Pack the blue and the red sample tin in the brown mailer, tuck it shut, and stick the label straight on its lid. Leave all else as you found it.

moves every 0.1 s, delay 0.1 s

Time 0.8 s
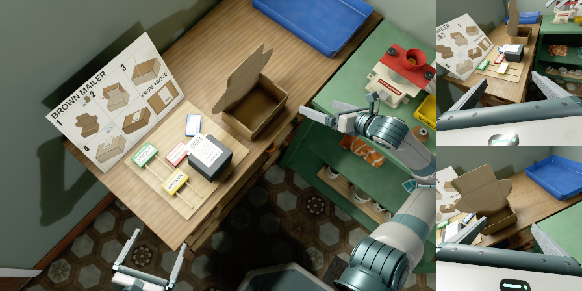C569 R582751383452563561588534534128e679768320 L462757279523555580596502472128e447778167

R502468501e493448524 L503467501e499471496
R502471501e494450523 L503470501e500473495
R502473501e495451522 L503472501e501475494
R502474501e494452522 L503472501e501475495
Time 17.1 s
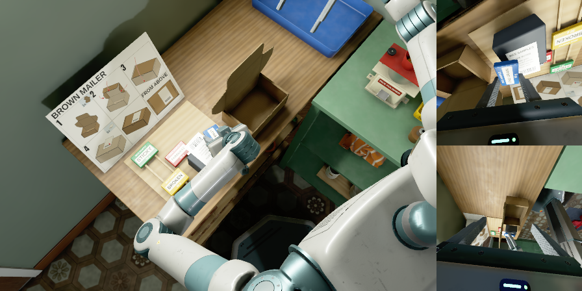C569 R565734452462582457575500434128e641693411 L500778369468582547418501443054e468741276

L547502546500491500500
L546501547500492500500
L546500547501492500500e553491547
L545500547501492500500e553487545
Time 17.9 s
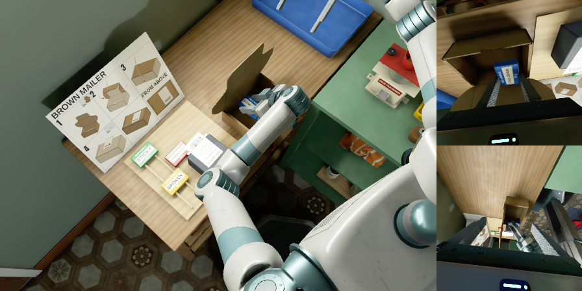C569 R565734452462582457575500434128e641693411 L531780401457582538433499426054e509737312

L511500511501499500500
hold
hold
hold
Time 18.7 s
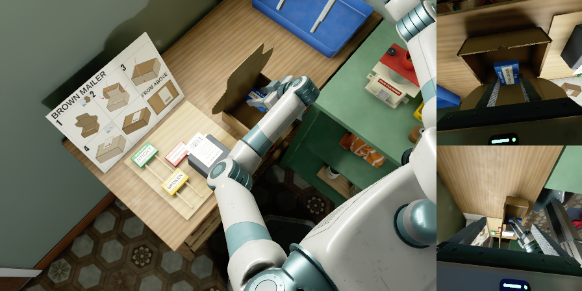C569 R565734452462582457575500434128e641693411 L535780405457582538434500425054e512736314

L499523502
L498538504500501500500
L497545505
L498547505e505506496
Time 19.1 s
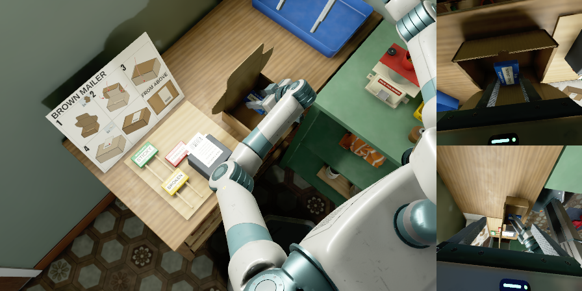C569 R565734452462582457575500434128e641693411 L534788406457582538434500425054e513737313

L498544505e506504497
L500535503501501500500e505502499
L500527501
L502516499
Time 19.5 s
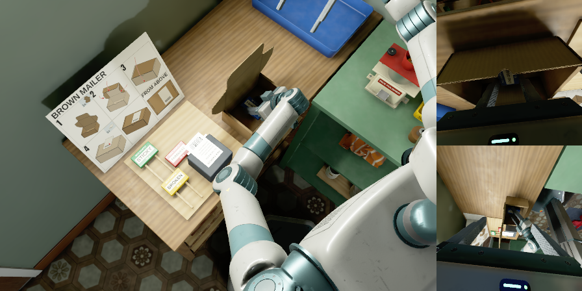C569 R565734452462582457575500434128e641693411 L533802408457582538434500425054e516740311

hold
hold
hold
L501500500500500500500
hold
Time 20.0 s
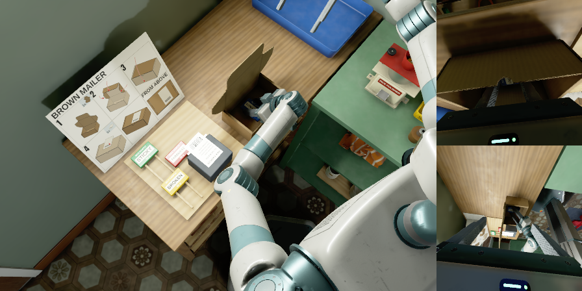C569 R565734452462582457575500434128e641693411 L533805408457582539433500425054e517740311

R502500499
hold
hold
L501500499
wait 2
L501500499500500500517
hold
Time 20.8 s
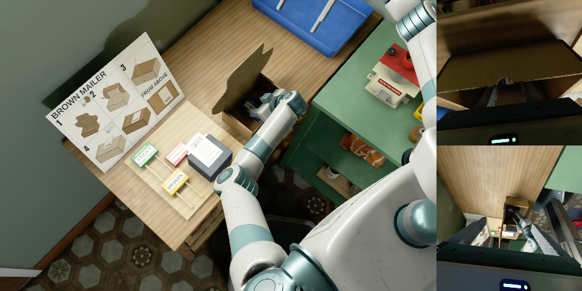C569 R565734452462582457575500434128e642693411 L533805408457582539433500425054e517740311

hold
hold
hold
L502493499
L503482498
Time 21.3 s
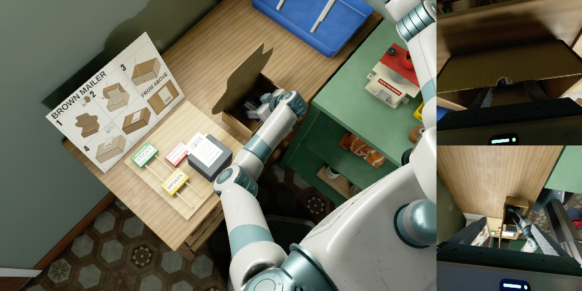C569 R565734452462582457575500434128e642693411 L532805408457582539433500425071e516740310

L505466497
L505451496
L500445489500502500500e478490505
L491446480499506500500e463494497
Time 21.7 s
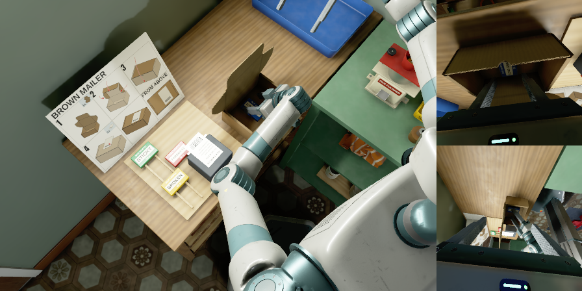C569 R565734452462582457575500434128e642693411 L534793407458582539433501426071e515740311

L479460468499510501500e447501483
L469477458499514501500e437507468
L461490452500516501500e430508456
L459496449500518501500e427505449
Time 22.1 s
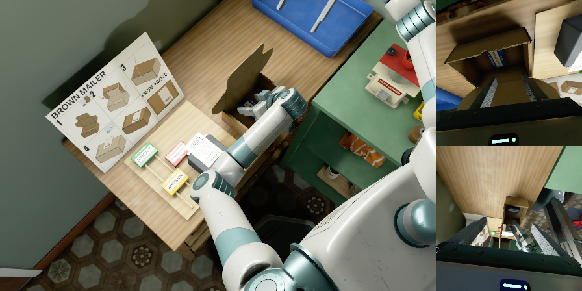C569 R565734452462582457575500434128e641693411 L525780394464582545423501436071e494740303

L458498448499518500500e427501445
L458498449499519501500e428495441
L457499451499520500500e429488438
L456499454499522501500e429480435
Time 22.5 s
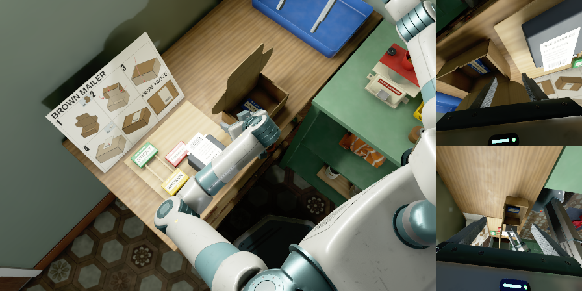C569 R565734452462582457575500434128e642693411 L512779379473582551412500452071e477741289

L456500460499523500500e432473435
L457500466499524500497e437467438
L459501472500524500500e444462442
L460501476500524500500
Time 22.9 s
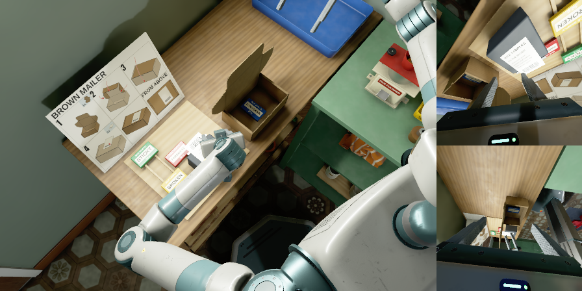C569 R565734452462582457575500434128e642693411 L497779366487582555403500477068e455734267

L461501478500524500500
L461500480500524500500
L461501480500524500500
L461500479500524500497
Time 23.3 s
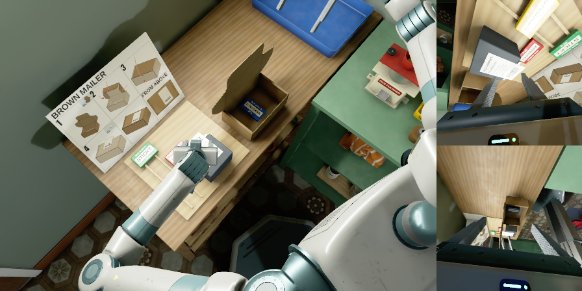C569 R565734452462582457575500434128e642693411 L484780359503582557400500505068e440721250

L461501479499524500500
L461500479499524500500
L461500479500524500500
L461500478500524500500
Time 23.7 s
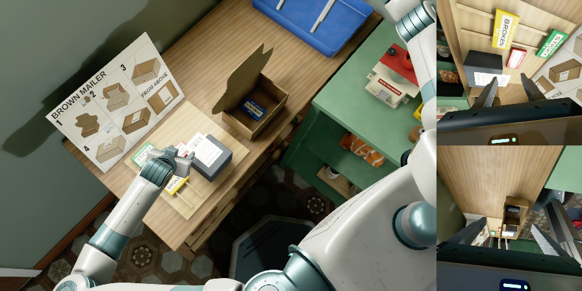C569 R565734452462582457575500434128e642693411 L470780351519583553406500533065e431706238

L461501478500523500500
L463501479500523501500
L472503484500519500500
L485507492500514500500
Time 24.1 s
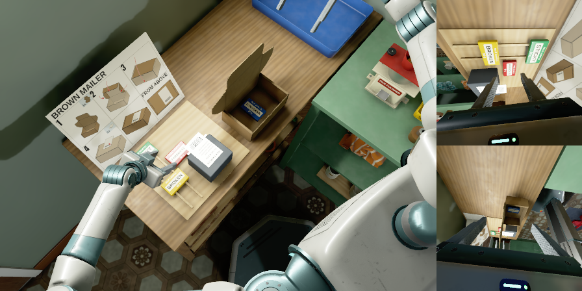C569 R565734452462582457575500434128e642693411 L456780344532582547417500556065e428696233

L495508498500508500500
hold
hold
hold
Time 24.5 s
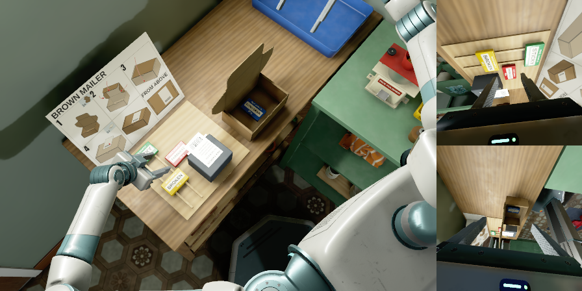C569 R565734452462582457575500434128e642693411 L453782343537582544423500564065e428696233

L503501500
L506507504
L510515509500501500500
L515524515e506516527
L519530519e508520532
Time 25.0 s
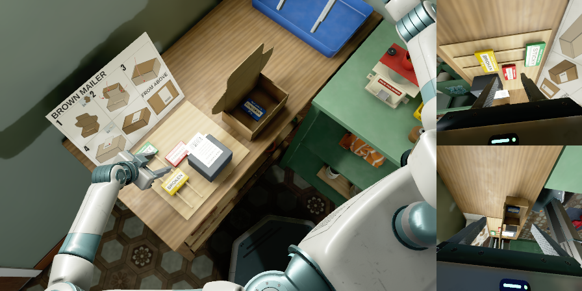C569 R565734452462582457575500434128e642693411 L454785344537582544424500564065e428698235

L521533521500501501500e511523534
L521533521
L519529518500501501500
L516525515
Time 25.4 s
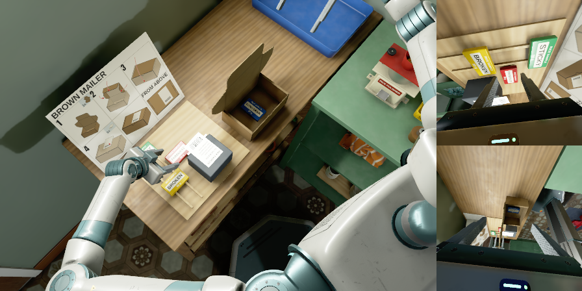C569 R565734452462582457575500434128e642692411 L461797352538582543425500566065e432706246

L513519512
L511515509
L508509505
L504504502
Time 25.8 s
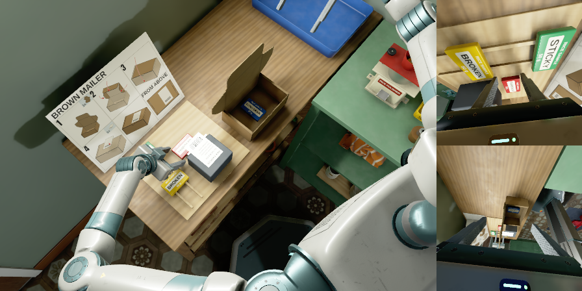C569 R565734452462582457575500434128e642692411 L465803356538582543425500566065e434710251

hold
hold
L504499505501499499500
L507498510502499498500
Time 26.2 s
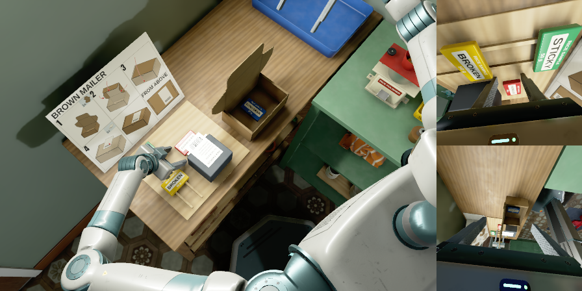C569 R565734452462582457575500434128e642692411 L465804357538582543425500566065e434710251

L512498515504499497500
L515499517504499497500
L515500516
L513500514
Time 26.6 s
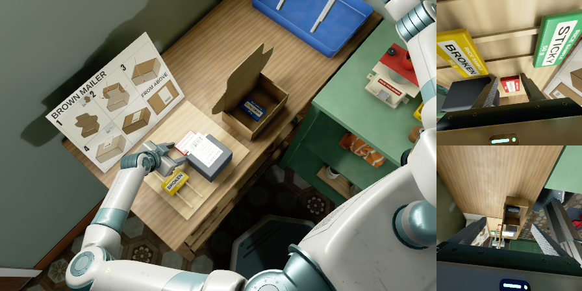C569 R565734452462582457575500434128e642692411 L468804362540579546424500565065e436712253

L511501509
hold
hold
hold
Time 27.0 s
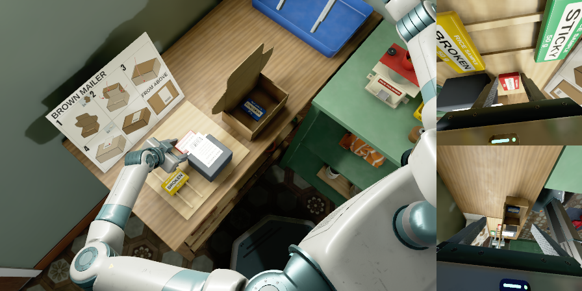C569 R565734452462582457575500434128e642692411 L470804365540579547424500565065e437714255

L503500500500500500478
hold
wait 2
L501499499
L495491500e498496504
